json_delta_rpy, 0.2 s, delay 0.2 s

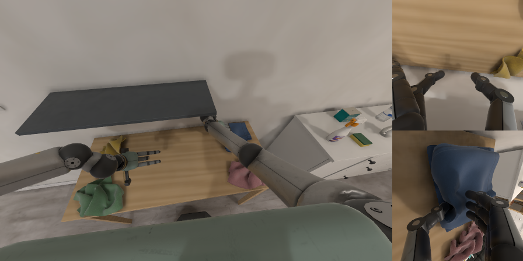R 652 -266 70, 2 -62 -78, 3 -78 62, 31, tips 0 -26 145, 23 23 147, 0 23 146, -23 24 147. L 447 245 203, 51 -10 -85, 5 99 -9, 50, tips 0 35 145, 23 -102 130, 0 -33 147, -23 -102 129. Base. Head -6 52. Camera 130 -6 803, 61 -7 -79, -10 -99 0

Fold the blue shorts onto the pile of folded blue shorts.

{"right": {"position": {"x": -1.0, "y": 11.0, "z": 1.4}, "grip": 0.24, "thumb": {"thumb_x": 0.0, "thumb_y": 0.8, "thumb_z": -1.1}}}
